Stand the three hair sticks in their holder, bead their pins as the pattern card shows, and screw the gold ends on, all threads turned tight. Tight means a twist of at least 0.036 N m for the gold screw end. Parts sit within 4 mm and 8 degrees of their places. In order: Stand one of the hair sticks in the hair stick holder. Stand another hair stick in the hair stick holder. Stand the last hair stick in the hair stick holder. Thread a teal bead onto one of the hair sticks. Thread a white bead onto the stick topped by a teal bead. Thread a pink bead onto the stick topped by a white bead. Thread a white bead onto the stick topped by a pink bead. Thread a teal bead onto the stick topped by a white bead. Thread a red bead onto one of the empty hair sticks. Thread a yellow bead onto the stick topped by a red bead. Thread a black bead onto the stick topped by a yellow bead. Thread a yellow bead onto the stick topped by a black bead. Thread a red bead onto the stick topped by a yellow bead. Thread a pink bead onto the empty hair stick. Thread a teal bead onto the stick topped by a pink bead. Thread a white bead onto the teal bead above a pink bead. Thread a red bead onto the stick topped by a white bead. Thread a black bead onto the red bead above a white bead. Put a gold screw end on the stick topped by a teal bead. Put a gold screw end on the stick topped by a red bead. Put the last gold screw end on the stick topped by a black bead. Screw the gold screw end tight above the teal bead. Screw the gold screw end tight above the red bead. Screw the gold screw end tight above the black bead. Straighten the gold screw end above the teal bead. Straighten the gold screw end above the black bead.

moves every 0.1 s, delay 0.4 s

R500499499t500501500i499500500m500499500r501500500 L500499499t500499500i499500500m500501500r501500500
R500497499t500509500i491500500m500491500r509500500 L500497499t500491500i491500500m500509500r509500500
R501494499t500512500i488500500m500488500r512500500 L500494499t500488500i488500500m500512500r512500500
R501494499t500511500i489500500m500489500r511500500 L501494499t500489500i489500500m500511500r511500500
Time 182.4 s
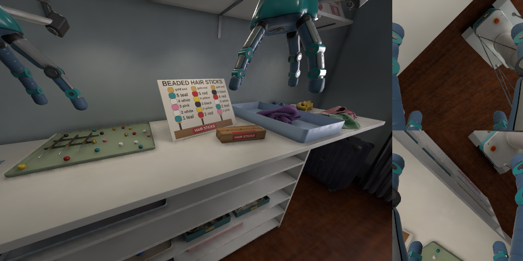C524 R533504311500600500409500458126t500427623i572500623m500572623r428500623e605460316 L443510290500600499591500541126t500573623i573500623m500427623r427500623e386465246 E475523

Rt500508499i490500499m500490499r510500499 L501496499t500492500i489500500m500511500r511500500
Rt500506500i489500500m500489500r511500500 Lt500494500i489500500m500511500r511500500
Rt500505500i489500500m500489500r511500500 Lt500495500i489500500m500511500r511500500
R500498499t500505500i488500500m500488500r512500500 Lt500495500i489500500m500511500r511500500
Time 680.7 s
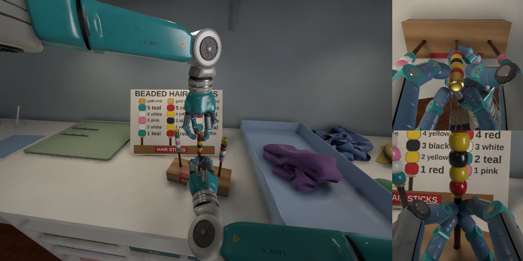C530 R503575330492500600571571506004t500492621i510500622m500509622r491500622e569542255 L505552332501600499583499555026t500520622i519500623m500481623r480500623e443486295 E500530

L500498499500444500500
L500498499500444500500
L500498499500444500500
L500499499500444500500
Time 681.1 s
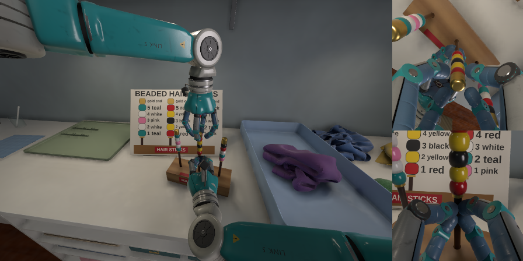C530 R503575330492500600571571506004t500492621i510500622m500509622r491500622e569542255 L505551332501600499516501599026t500520622i520500623m500481623r480500623e444488294 E500530

L500499499500444500500e501508498
L500499499500444500500
L500499499500444500500
L500498499500448500500
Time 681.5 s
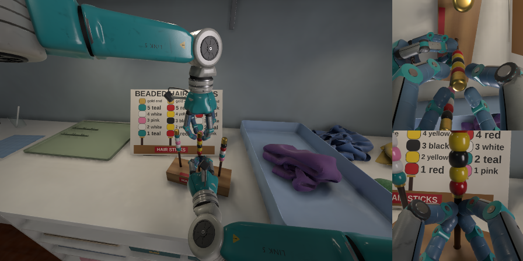C530 R503575330492500600571571506004t500492621i510500622m500509622r491500622e569542255 L505551332501600500438501579026t500520622i520500623m500481623r480500623e444489294 E500530

L500499499500467500500
L500499499500488500500
hold
hold
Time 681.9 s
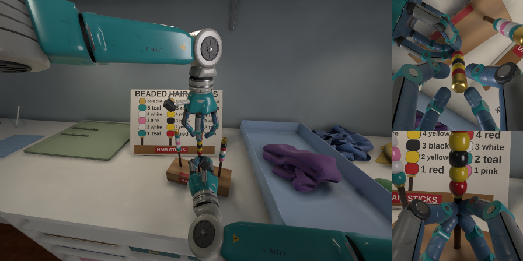C530 R503575330492500600571571506004t500492621i510500622m500509622r491500622e569542255 L505551332501600500400501507026t500520622i520500623m500481623r480500623e444491293 E500530

Lt500497500i497500500m500503500r504500500
L500499499i496500500r505500500
Lt500497500m500504500
L500499499500504500500t500496501i496500501m500504501r505500500
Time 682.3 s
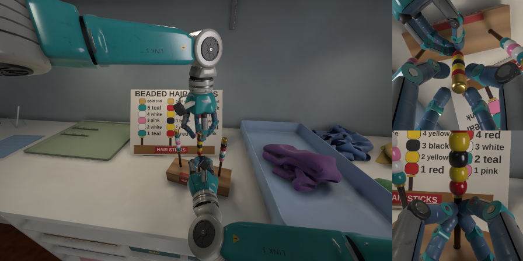C530 R503575330492500600571571506004t500492621i510500622m500509622r491500622e569542255 L505552332500600500403500478026t500520622i520500623m500481623r480500623e444492293 E500530

L500499499500523500500i496500501m500504501
L500499499500544500500t500501500i499500499m500501499r502500499
L500498499500553500500t500498498i495500497m500505497r506500497
L500498499500555500500t500492496i488500494m500512494r512500494
L500498499500557500500r513500494
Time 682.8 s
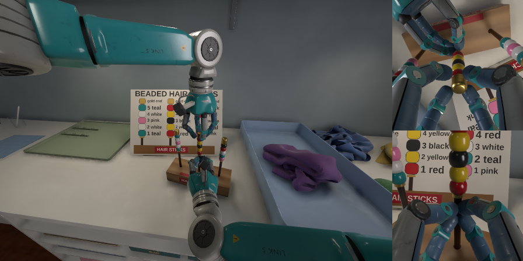C530 R503575330492500600571571506004t500492621i510500622m500509622r491500622e569542255 L505552332500600500402500480019t500516623i516500623m500484623r485500623e444492293 E500530

L500498500501556500500r512500495
L500498500501556500500
L500498499500556500500
L500498499500556500500
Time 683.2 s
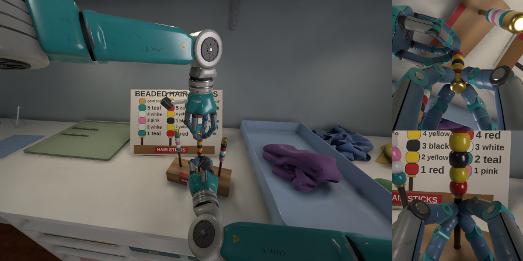C530 R503575330492500600571571506004t500492621i509500622m500509622r491500622e569542255 L505552332500600499413501550012t500514622i513500622m500488622r488500622e444490294 E500530

L500498500500556500500
L500498499500556500500
L500498499500556500500
L500498499500556500500
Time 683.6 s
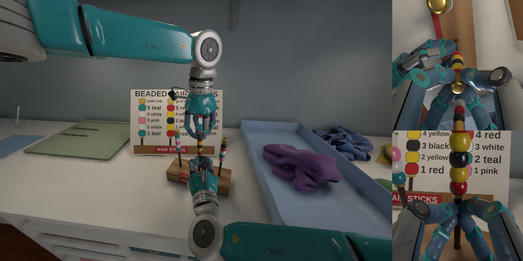C530 R503575330492500600570571506004t500492621i509500622m500509622r491500622e569542255 L505552332501600500478501598011t500513622i512500622m500489622r488500623e444488294 E500530

L500498499500556500500
L500498499500557499500t500496498i493500496m500506497r508500496
L500498500500556499500
L500498499500556500500
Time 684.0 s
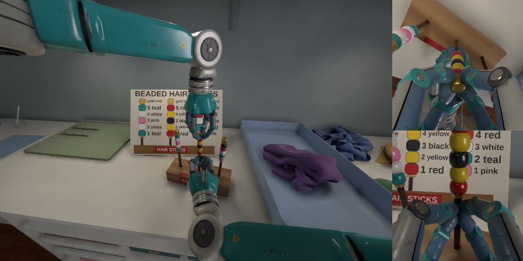C530 R503575330492500600570571506004t500492621i509500622m500509622r491500622e569542255 L505552332500600499557500582011t500513622i512500622m500489622r489500623e444487295 E500530

L501498499501556500500i492500497
L501498499501556500500
L500498499500556500500
L500498499500557500500e501502500
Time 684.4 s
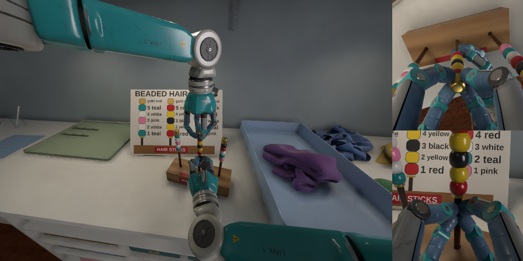C530 R503575330492500600570571506004t500492621i509500622m500509622r491500622e569542255 L505552332501600499599499513011t500513622i513500622m500488622r488500623e444485295 E500530

L500498499500556500500
L500498499500556500500
L500498499500556500500
L500498499500556500500
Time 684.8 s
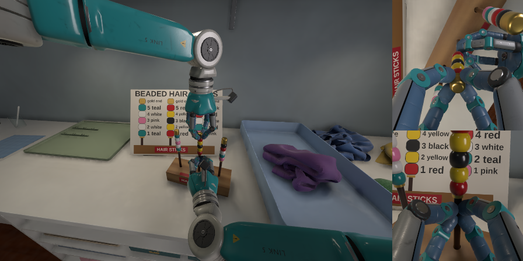C530 R503575330492500600570571506004t500492621i509500622m500509622r491500622e569542255 L505552332500600499576499436011t500513622i513500623m500488622r488500623e444484295 E500530

L500498499500557500500
L500498499500556500500
L501498499500552500500
L500498499500534500500
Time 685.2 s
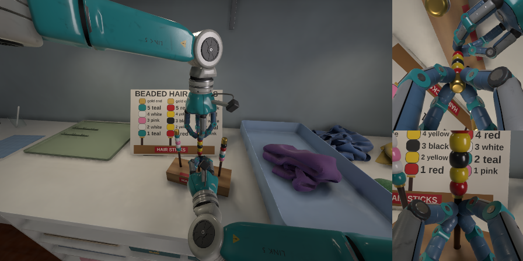C530 R503575330492500600570571506004t500492621i509500622m500509622r491500622e569542255 L505552332500600499505499400011t500513622i513500623m500488622r488500623e444484295 E500530

hold
L500498499500502500500
Li491500495r509500495
Lt500496499i493500497m500505498r507500497
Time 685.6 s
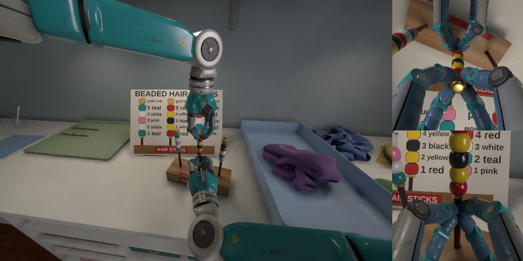C530 R503575330492500600571571506004t500492621i509500622m500509622r491500622e569542255 L505552332500600500431500428012t500514623i513500623m500488622r488500623e445483295 E500530

Lt500499499i498500499m500502499r503500499
L500497499500497500500t500501500i501500500m500499500r499500500
L500497499500480500500t500502500i502500500m500498500r498500500
L500498499500461500500t500503500i503500500m500497500r497500500
L500499499500452500500t500504500i504500500m500496500r496500500
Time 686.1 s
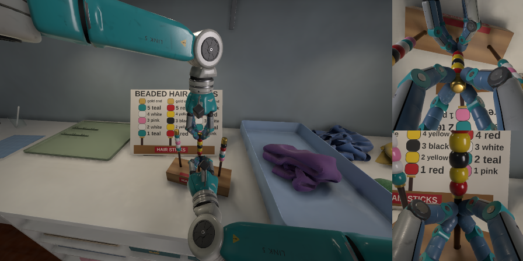C530 R503575330492500600571571506004t500492621i509500622m500509622r491500622e569542255 L505552332500600499423500436012t500513623i513500623m500488622r488500623e445483295 E500530

L500499499500451500500i504500500
L500499500500450500500i504500500m500497500r496500500
L500498500500450500500t500501500m500497500
L500498499500450500500t500501500e499505499
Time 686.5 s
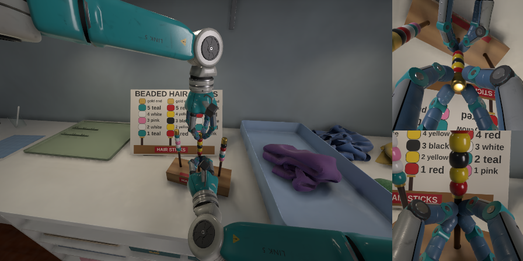C530 R503575330492500600571571506004t500492621i509500622m500509622r491500622e569542255 L505551332500600499453499412017t500516623i515500623m500486622r485500624e445483295 E500530

L500499499500450500500m500498501
L500499498500451500500
L499499499500453500500
L499499499500470500500
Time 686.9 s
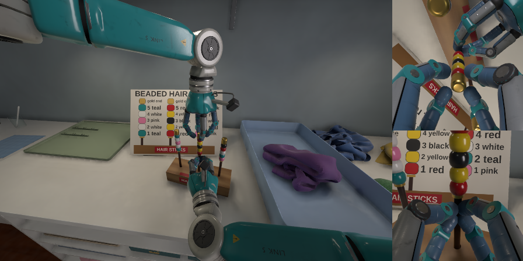C530 R503575330492500600571571506004t500492621i509500622m500509622r491500622e569542255 L505551332500600499525499403023t500519623i519500623m500482622r481500624e445484295 E500530

hold
hold
L500498499500500500500
hold
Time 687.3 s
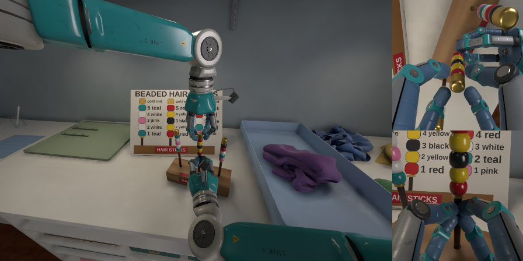C530 R503576330492500600571571506004t500492621i509500622m500509622r491500622e568542255 L505552332501600499581499441026t500519623i520500623m500480623r481500624e444485295 E500530

Lt500497501i496500500m500505500r505500500
L500499499t500496501i495500500r506500500
Lt500495500i495500500m500506500
L500500499t500498499i497500499m500503499r504500499
L500499499500503500500t500494497i492500496m500508496r508500496
L500499499501521500500t500498499i497500499m500503498r504500498
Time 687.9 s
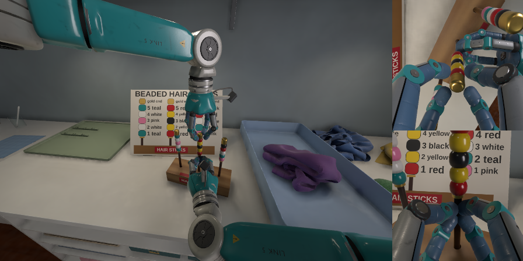C530 R503575330492500600571571506004t500492621i509500622m500509622r491500622e569542255 L505552332501600499583499444023t500518623i518500623m500482624r482500624e444485295 E500530

L501498499501539500500t500495498i493500497m500507497r508500496
L501498500500548500500m500507497
L500498500500550500500
L500498499500551500500
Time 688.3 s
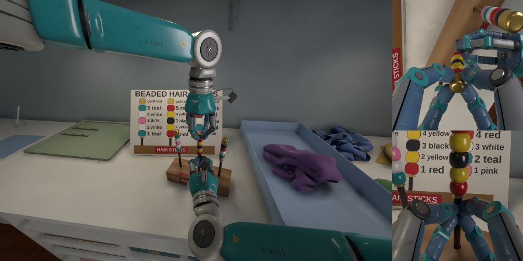C530 R503575330492500600570571506004t500492621i509500622m500509622r491500622e568542255 L505552332501600499580499440013t500513622i514500622m500487622r487500623e444485295 E500530

L500498499500550500500
L501498499500550500500i492500496m500507497
L501498499501550500500i493500497m500506497
L500498499501550500500
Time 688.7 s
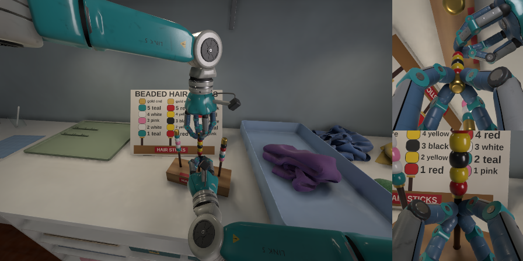C530 R503575330492500600570571506004t500492621i509500622m500509622r491500622e568542255 L505552332500600499521499402012t500513622i513500622m500488622r488500622e444485295 E500530

L500498499500547500500
L500498499500531500500t500495498m500507497r508500497
Li491500496m500508496r509500496
Lt500493497i490500495m500509496r510500495
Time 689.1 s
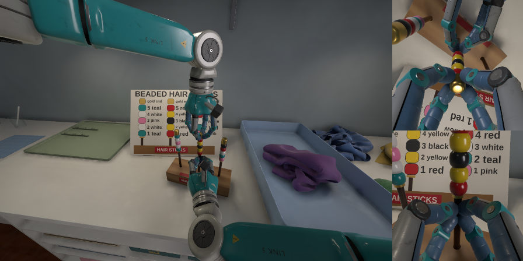C530 R503575330492500600570571506004t500492621i509500622m500509622r491500622e568542255 L505552332500600500450500413011t500513622i513500622m500488622r488500622e445484295 E500530

hold
Rt500514491i476500483m499477484r524500483 Li491500495m500508496
Rt500505497i491500495m500491495r509500495
Rt500499500i501500500m500501500r499500500
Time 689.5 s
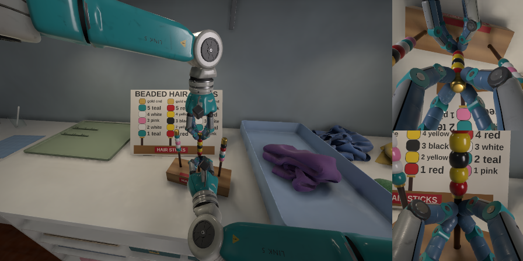C530 R503575330492500600570571506004t500492621i509500622m500509622r491500622e568542254 L505552332500600500423500437012t500514623i513500622m500488622r488500623e444483295 E500530

Rt500498500i502500500m500502500r498500500
Rt500497500i503500500m500503500r497500500 Lt500494497i493500497m500506497r508500496
Rt500496500i504500500m500504500r496500500
Rt500489501i511500500m500511500r489500500 Lr509501496
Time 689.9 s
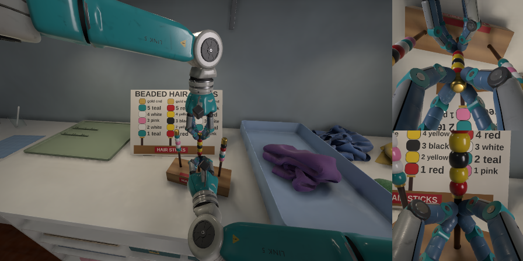C530 R503575330492500600571571506004t500491621i510500622m500509622r490500622e568542255 L505552332500600500423500436012t500514623i512500622m500488622r488500623e444483295 E500530

Rt500491502i513500501m500513501r488500501 Li493501496r509501496
Ri509500501m500509501r492500501 Lt500495498i494501497m500505498r507501497
Rt500497501i503500501m500503501r497500501 Li494501497r507501497
R500498497 Lr507501497
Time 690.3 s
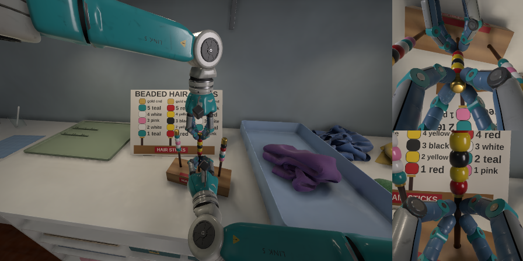C530 R503576330492500600571571506012t500487621i513500622m500513622r487500622e569542254 L505552332500600500423500436011t500513623i512500622m500488622r488500623e444483295 E500530

R501499484 L500498499498500499500i494501497r507501496
R503499470e511507490 L499498499496500498500
R504499464 L500499498496500497500t500496498i495501498m500505498r506501497
R503499466 L500499498497500497500i495501498r506501498
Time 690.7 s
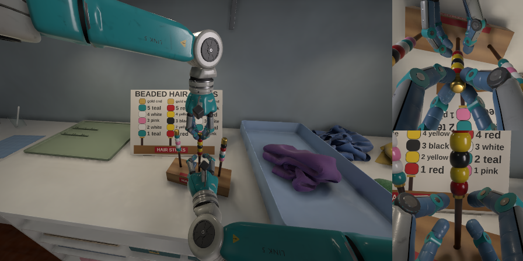C530 R503575330492500600571571506030t500479623i523500623m500522623r478500623e569542255 L505552332500600500423500436012t500513623i513500622m500488623r488500623e444483295 E500530

R501499478 Lt500496497i494501497r506501497
L499498499499500500500i494501497r506501497
Li494501497r506501497
hold
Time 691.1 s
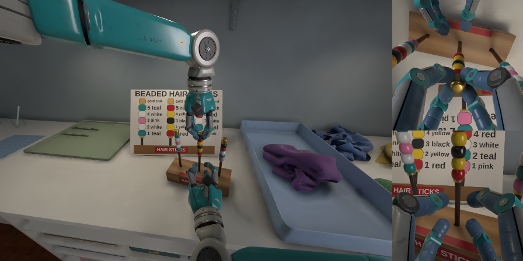C530 R504575318492500600570571505030t500478623i522500623m500522623r478500624e573544251 L505552332503600495423499436012t500513623i513500623m500488623r488500623e444484295 E500530

R500498499 Lt500495498i494501497r506501498
R502498498 Lt500496498i495501497m500504498r505501498
R511497496 Lt500499499i498500499m500501499r502500499
R521496493 Lt500501500i501500500m500499500r499500500
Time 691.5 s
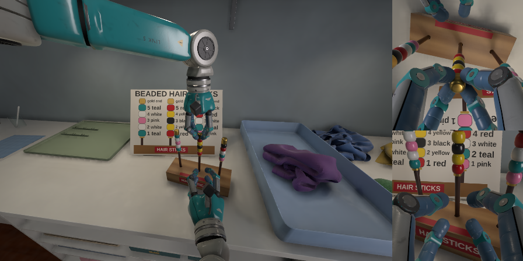C530 R505575314492500600571571506030t500478623i522500623m500522623r478500624e574546248 L505552332504600493423499436012t500513622i513500623m500488623r488500623e444484295 E500530

R528495490 Lt500502500i502500500m500498500r498500500
R531495489 L501497499t500503500i503500500m500497500r497500500
R530495489 L500492499503500502500t500504500i504500500m500496500r496500500
R525495491501500500500 L500487499506497504500t500502500m500495500r496500500
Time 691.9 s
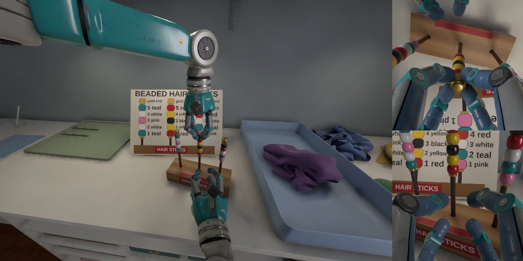C530 R508575313492500600570571506030t500478623i522500623m500522623r478500624e576546248 L505552332504600494423499436013t500514622i513500623m500488623r487500623e444484295 E500530

R515497494 L500482499505479503500t500502500i503500500r496500500
L501478499502459501500
L507480498500449500500
L515486496500447500500
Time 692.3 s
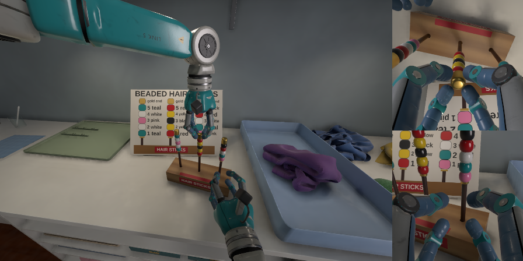C530 R520573309492500600570571506030t500478623i522500623m500522623r478500624e589545245 L505550332502600497423499436020t500518622i517500623m500484623r484500623e444483295 E500530

L522492495500448500500t500501500m500499500
L523496495500447500500e521504494
L523499494500447499500
L523500495500448499500
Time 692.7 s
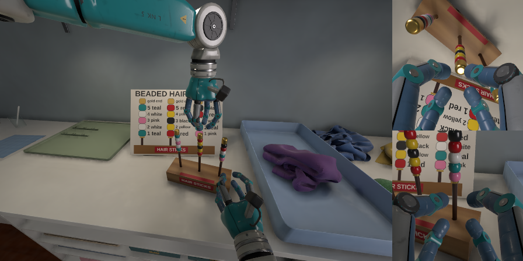C530 R523573308492500600570571506030t500478623i522500623m500522623r478500624e593544244 L507542331500600500472500404024t500519622i519500623m500481623r481500623e444478296 E500530

L524498495500447500500
L522498495500448500500
L514499496501447500500
L504499498501448500500
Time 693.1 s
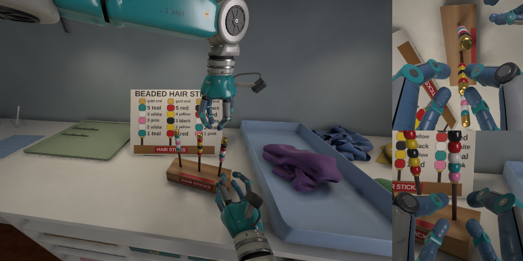C530 R523573308492500600570571506030t500478623i522500623m500522623r478500624e593544244 L517541329500600500548499412026t500520622i519500623m500481623r481500623e453479294 E500530

L500499500501447500500
L500499500500448500500
L500498499500448499500
L500498499500447499500
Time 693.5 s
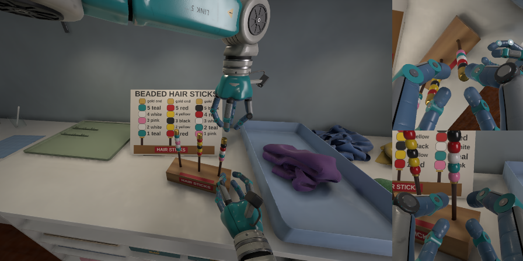C530 R523573308492500600570571506030t500478623i522500623m500522623r478500624e593544244 L524541328500600500596500471026t500520622i519500623m500480623r481500623e462479291 E500530

L499499499500447500500
L500499499500448500500
L500499499500447500500
L500499499500447500500
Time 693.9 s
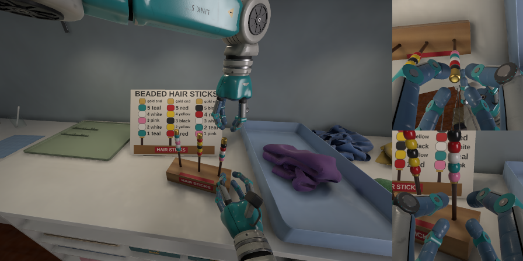C530 R523573308492500600570571506030t500478623i522500623m500522623r478500624e593544244 L524541328500600500589500546026t500520622i519500623m500480623r481500623e462479291 E500530

L500499499500447500500
L500498499500448500500e502504500
L500498499500448500500
L500499499500448500500
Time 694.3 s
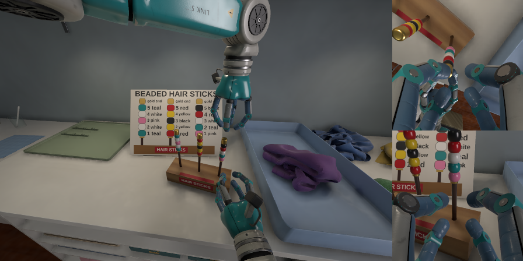C530 R523573308492500600570571506030t500478623i522500623m500522623r478500624e593544244 L524541328500600500530500595026t500520622i519500623m500480623r481500623e463479291 E500530

L500499499500448500500
L500499499500448500500
L500499500500448500500
L500498500500447500500
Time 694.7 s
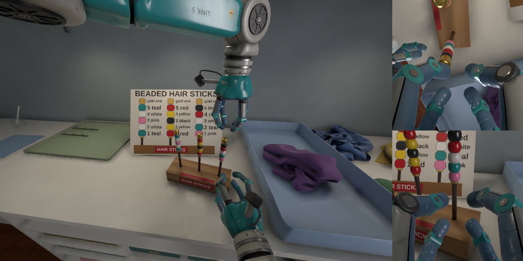C530 R523573308492500600570571506030t500478623i522500623m500522623r478500624e593544244 L524541328500600500455500589026t500520622i519500623m500480623r481500623e463480290 E500530

L500498499500447500500
L500499499501451500500
L499499499500469500500
hold
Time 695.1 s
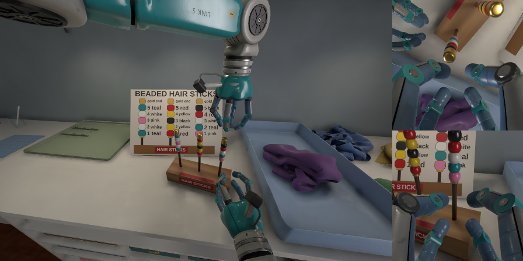C530 R523573308492500600570571506030t500478623i522500623m500522623r478500624e593544244 L524541328500600499405500532026t500520622i519500623m500480623r481500623e463480290 E500530

L500498499500498500500
hold
hold
R497502512 L497506495
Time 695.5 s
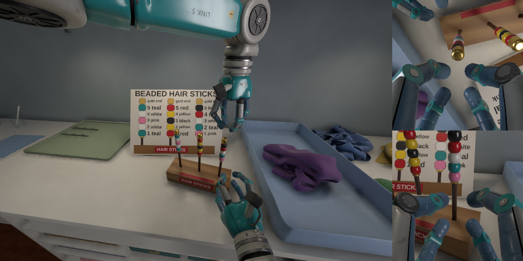C530 R523573308492500600570571506030t500478623i522500623m500522623r478500624e593544244 L524541328500600499403500476026t500520622i519500623m500480623r481500623e463480290 E500530

R495504524 L494513490
R494504527 L494516491
R495502524 L496515494
R497500521 L499514496
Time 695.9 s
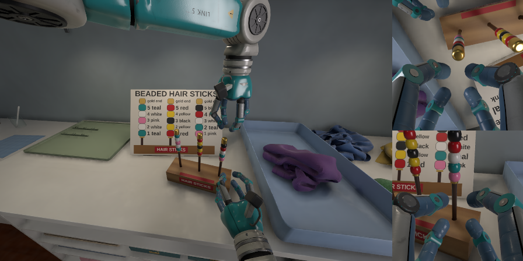C530 R522573309492500600570571506030t500478623i522500623m500522623r478500624e593544244 L524541328500600500403500476026t500520622i519500623m500480623r481500623e463480290 E500530

R499499518 L500512498
R499499511 L500507499
hold
hold
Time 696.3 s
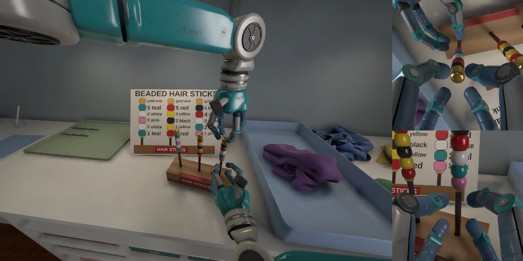C530 R520575320492500600570571506030t500478623i522500623m500522623r478500624e588543249 L522549324500600500403500476026t500520622i519500623m500480623r481500623e459484291 E500530

hold
hold
Lt500497500i497500500m500503500r504500500
L500499500i496500500m500504500
Lt500497500r505500500
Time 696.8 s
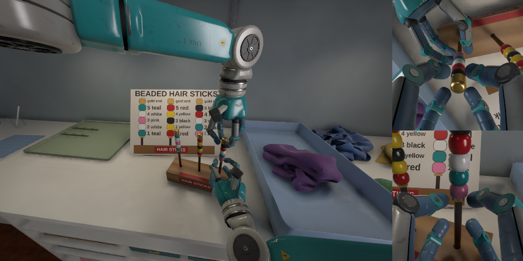C530 R520575324492500600571571506030t500478623i522500623m500522623r478500624e586542251 L522551324500600500403500476026t500520622i519500623m500480623r481500623e459486291 E500530

L500499499t500497500i496500500m500504500r504500500
Lt500497500m500504500
Lt500500501i499500500m500501500r501500500
Lt500497499i495500498m500505498r506500497
L500499499t500494497i490500495m500510495r511500494
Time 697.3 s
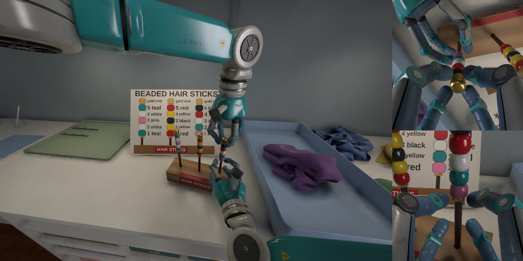C530 R520575324492500600571571506030t500478623i522500623m500522623r478500624e586542251 L522552325500600499403500476019t500516622i516500623m500484623r485500623e459486291 E500530

Li490500495
Lt500495497i490500495r510500495
hold
Lt500495498
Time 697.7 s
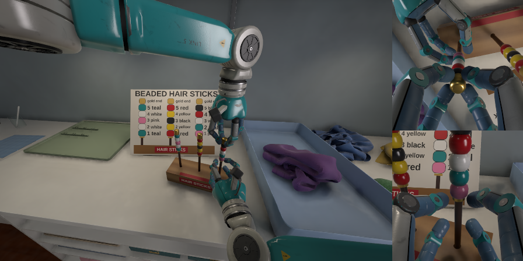C530 R520575324492500600571571506030t500478623i522500623m500522623r478500624e586542251 L522552324500600500403500476013t500514623i513500623m500487622r488500622e459486291 E500530

Lr509500496
L500498501
L499498503
L499498503
L499499503
hold
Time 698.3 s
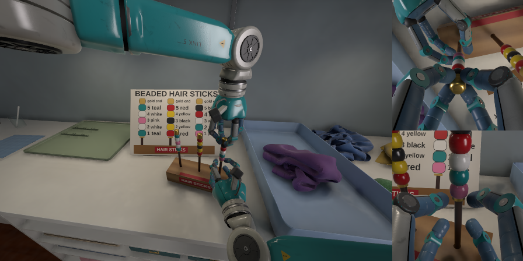C530 R520575324492500600571571506030t500478623i522500623m500522623r478500624e586542251 L522552324500600499403500476011t500513622i512500622m500489622r488500622e459486291 E500530

hold
hold
Rt500504500i495500500m500495500r506500500
hold
